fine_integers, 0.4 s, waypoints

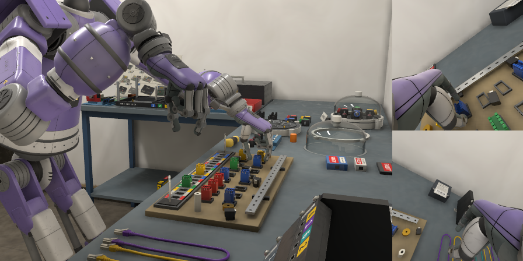R 513 -321 219, 0 0 -100, 96 -26 0, 19, tips 14 23 124, 15 70 126, 7 44 74, -10 40 66. L 561 124 48, 5 0 -100, -100 1 -5, 19, tips 15 -23 124, 15 -71 126, 6 -44 74, -10 -41 66. Base. Camera 797 -1075 384, -32 92 -21, 94 33 0
51327,-32141,21855,24927,19045,-16,1882,1442,2304,12379,1519,7019,12567,652,4355,7386,-1009,4014,6559,56133,12436,4766,-21924,22042,-588,1870,1499,-2344,12422,1518,-7059,12559,628,-4368,7423,-989,-4069,6590,0,0,0

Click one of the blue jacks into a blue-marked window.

51332,-32138,21845,24928,19046,-16,1897,1457,2293,12381,1514,7002,12495,634,4339,7382,-1010,4014,6569,56129,12428,4767,-21918,22044,-589,949,1504,-2962,12423,1521,-6205,12570,613,-4390,7411,-987,-4069,6599,11,4,1
